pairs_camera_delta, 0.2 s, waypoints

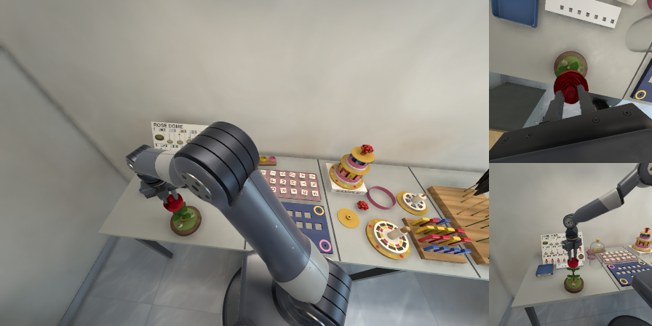R -284 134 650, -1 64 77, 92 -31 26, 29. Base. Head 6 50. Camera 824, 0 -64 -77

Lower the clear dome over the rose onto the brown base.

position x=+8 y=-21 z=-17 rotation rx=-0.1 ry=+0.0 rz=+0.0 grip=+11 | base forward=+0 left=+0 turn_left=+0.0 | head pan=+0.5 tilt=+0.1
